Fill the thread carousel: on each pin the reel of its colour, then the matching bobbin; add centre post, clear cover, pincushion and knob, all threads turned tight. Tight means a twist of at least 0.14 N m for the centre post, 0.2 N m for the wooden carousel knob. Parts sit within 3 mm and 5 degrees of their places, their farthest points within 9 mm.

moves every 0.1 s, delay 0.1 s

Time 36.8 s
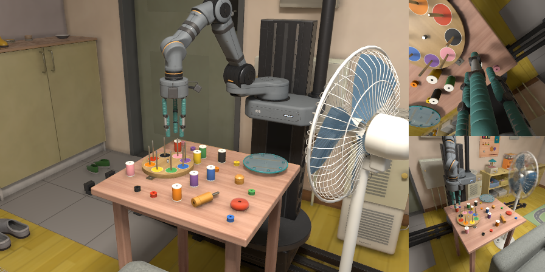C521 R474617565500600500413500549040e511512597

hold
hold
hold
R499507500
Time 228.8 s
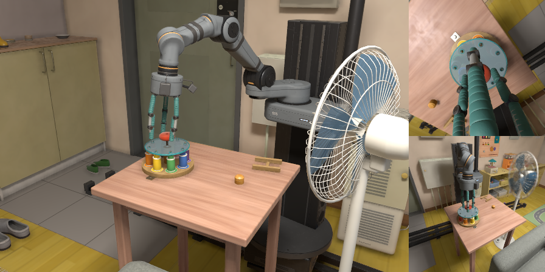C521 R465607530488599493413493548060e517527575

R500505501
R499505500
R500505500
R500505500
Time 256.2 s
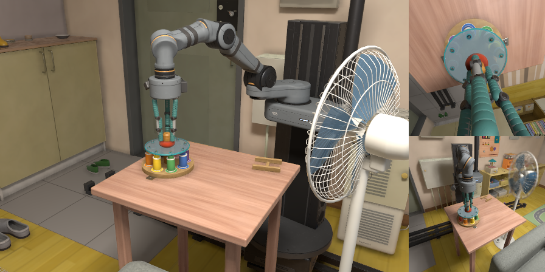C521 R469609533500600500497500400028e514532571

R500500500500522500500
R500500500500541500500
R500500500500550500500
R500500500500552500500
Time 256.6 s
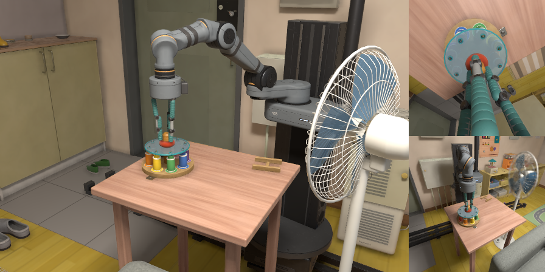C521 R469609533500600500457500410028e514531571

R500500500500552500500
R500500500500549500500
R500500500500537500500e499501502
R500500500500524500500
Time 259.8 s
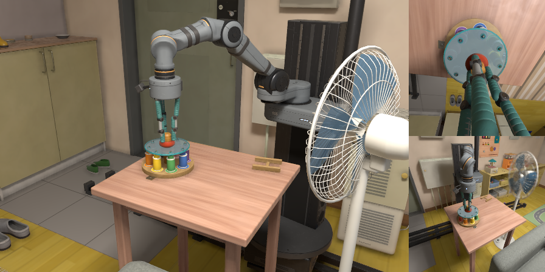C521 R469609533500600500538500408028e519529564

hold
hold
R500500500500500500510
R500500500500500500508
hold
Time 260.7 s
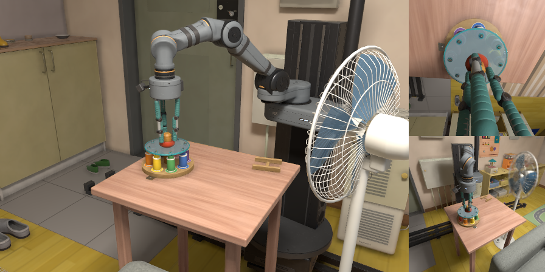C521 R469609533500600500541500409036e519529564

R500500500500450500500
R500500500500450500500
R500500500500450500500
R500500500500450500500
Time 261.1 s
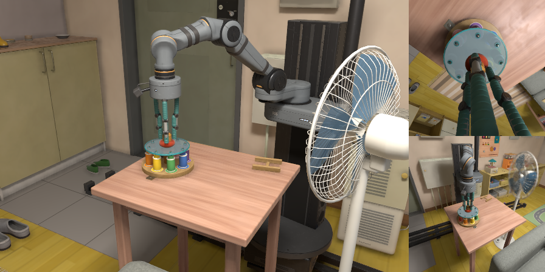C521 R469609533500600500591500460036e518529565

R500500500500449500500
R500500500500449500500
R500500500500450500500
R500500500500450500500
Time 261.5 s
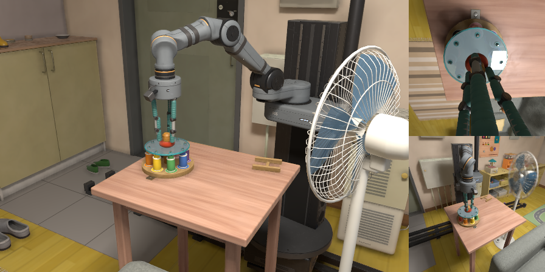C521 R469609533500600500594500535036e517528567

R500500500500449500500
R499500500500449500500
R500500500500450500500
R500500500500450500500
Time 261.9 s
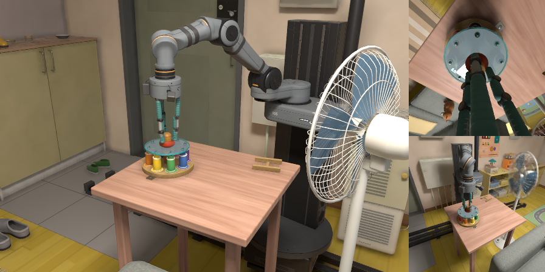C521 R469609533499600500543500590036e516529568

R500500500500449500500
R500500500501449500500
R500500500501449500500
R500500500500461499500
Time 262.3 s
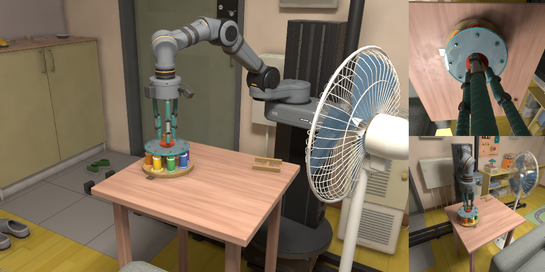C521 R469609533499600500468499595036e516529569

R500500500500482499500
R500500500500496500500
hold
hold
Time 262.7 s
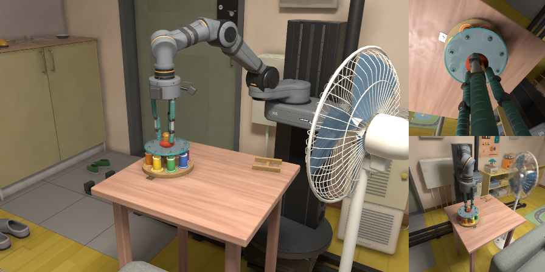C521 R469609533500600500437500577036e515530569

R500500500500500500488
hold
hold
hold
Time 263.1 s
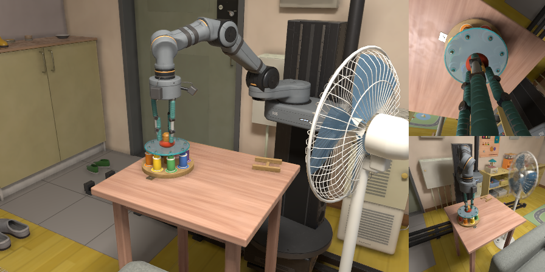C521 R469609533500600500437499577031e515529569

hold
hold
R500500500500511500500
R500500500500531500500e499502502
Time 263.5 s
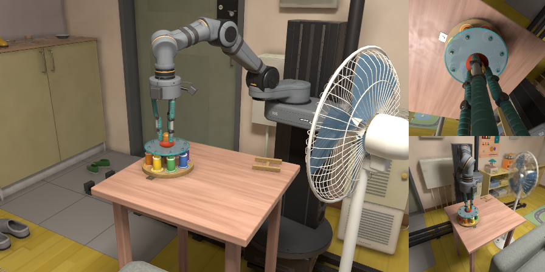C521 R469609533499600500437499577028e515529569

R500500500499545500500
R500500500499549500500
R500500500500549500500
R500500500499549500500
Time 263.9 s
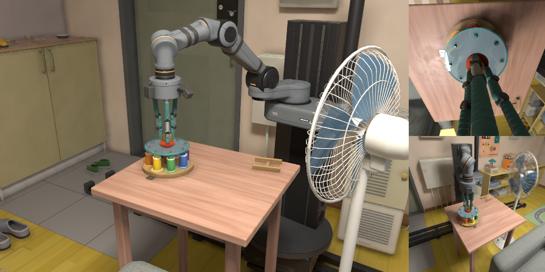C521 R469609533500600501490499600028e515530569

R500500500499549500500
R500500500500549500500
R500500500500549500500
R500500500499550500500
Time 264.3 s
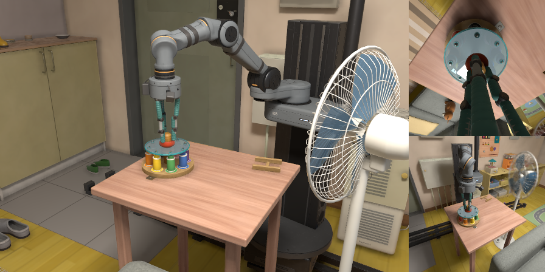C521 R469609533500600501560500580028e516529568

R500500500499542500500
R500500500500530500500
R500500500500521500500
R500500500499518500500
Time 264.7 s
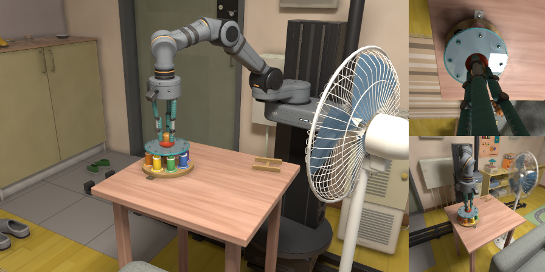C521 R469609533500600501596500529028e517529567

R500500500499519501500
R500500500500519501500
R500500500500519500500
R500500500500518500500
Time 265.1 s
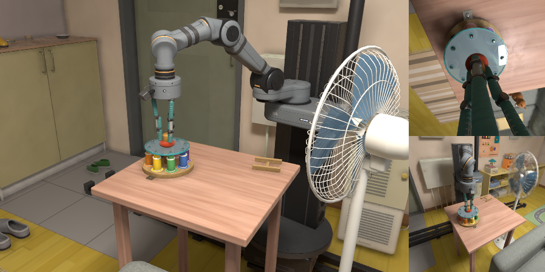C521 R469609533500600501600500501028e517529566

R500500500500516500500
R500500500500497500500
hold
hold
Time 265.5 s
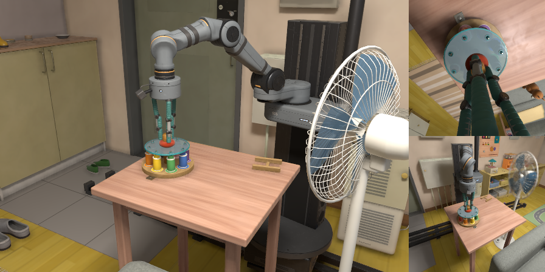C521 R469609533500600501599500487028e517529566

hold
hold
R500500500500504500490
R500500500500509500500
R500500500500511500500
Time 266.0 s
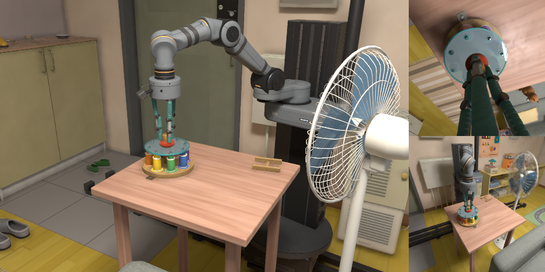C521 R469609533500600501599500488028e517529566

R500500500500511500500
R500500500500508500500
hold
hold
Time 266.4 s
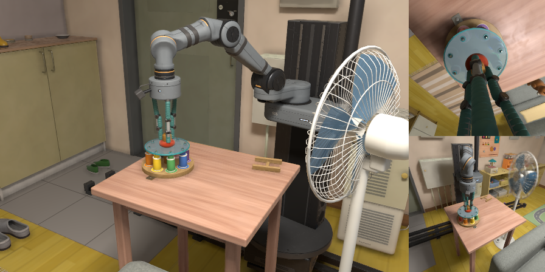C521 R469609533500600501597500475027e517529565

R500500500500501500532
hold
hold
hold
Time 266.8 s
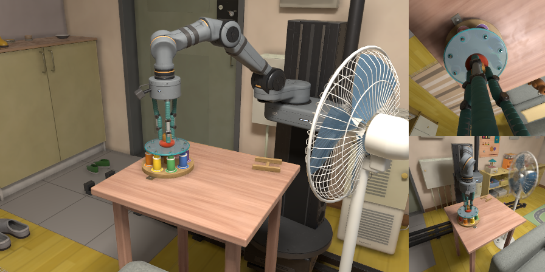C521 R469609533500600501597500474032e517529565

hold
hold
hold
hold
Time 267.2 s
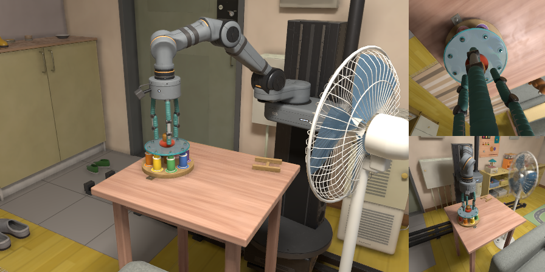C521 R469609533500600501596500474059e517529565

R500498500
R500489500
R501479501
R504471507
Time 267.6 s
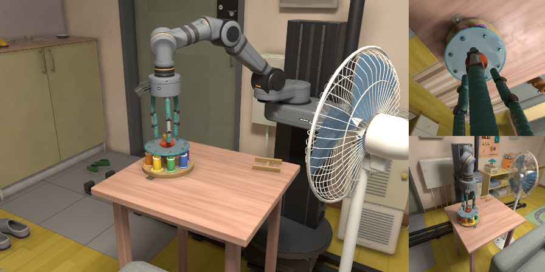C521 R469606533500600501596500474060e518529566

R508467515
R513469524
R517476530
R516482528
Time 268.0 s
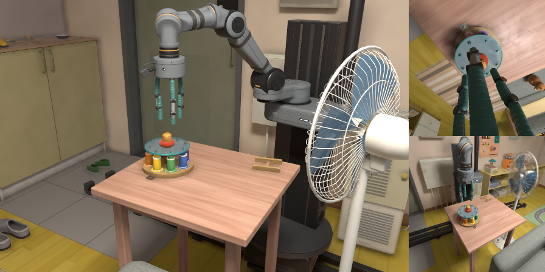C521 R473593541500600500597500474060e522522571

R512487521
R507494512
hold
R500501500
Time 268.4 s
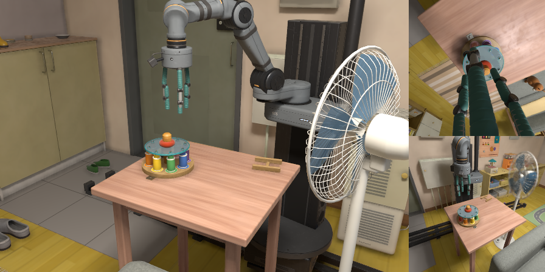C521 R478588548500600500596500474060e529515578

hold
hold
hold
hold
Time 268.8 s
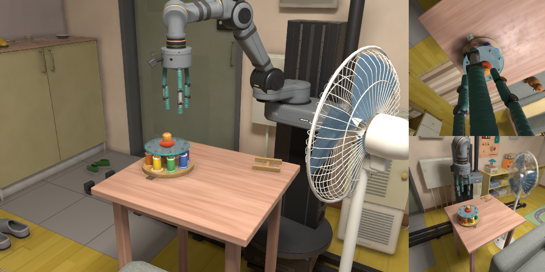C521 R478588548500600501596500474060e528515578

hold
hold
hold
hold
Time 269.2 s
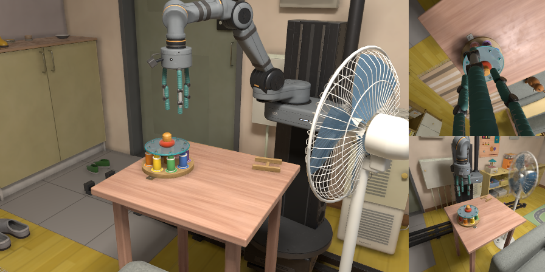C521 R478588548500600501596500474060e528515578

hold
hold
hold
hold
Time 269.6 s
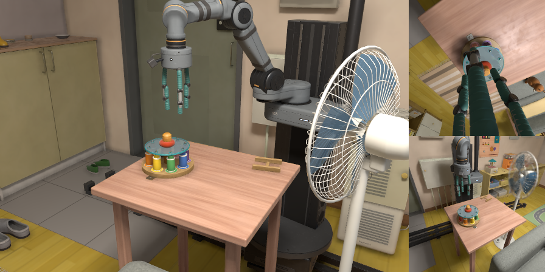C521 R478588548500600501596500474060e528515578

done
